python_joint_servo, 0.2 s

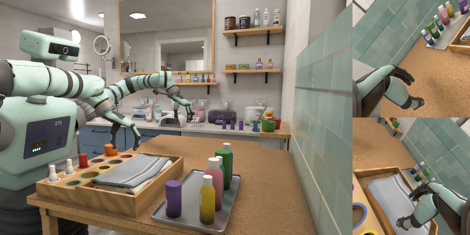R joints 124 54 -80 123 -131 93 -121, 463 -16 118, -1 0 -100, 97 24 -1, 54, tips 13 6 105, 18 72 105, 4 73 105. L joints 142 102 -114 110 115 -69 45, 534 348 154, 0 1 -100, -98 18 0, 42, tips 13 -12 105, 18 -66 106, 4 -67 105. Torso joints 145. Base. Camera 859 -653 307, -33 93 -14, 94 33 0
right.servo_j([2.162, 0.944, -1.396, 2.148, -2.280, 1.625, -2.112])
right.gripper.move(0.054)
right.move_thumb(0.013, 0.006, 0.105)
right.move_index(0.018, 0.072, 0.105)
right.move_middle(0.004, 0.073, 0.105)
left.servo_j([2.471, 1.778, -1.983, 1.926, 2.013, -1.202, 0.779])
left.gripper.move(0.042)
left.move_thumb(0.013, -0.012, 0.105)
left.move_index(0.018, -0.066, 0.106)
left.move_middle(0.004, -0.067, 0.105)
torso.move(0.145)
base.move(0.000, 0.000, 0.000)

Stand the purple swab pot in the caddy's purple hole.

right.servo_j([2.150, 1.005, -1.430, 2.098, -2.292, 1.621, -2.144])
left.move_thumb(0.012, -0.012, 0.105)
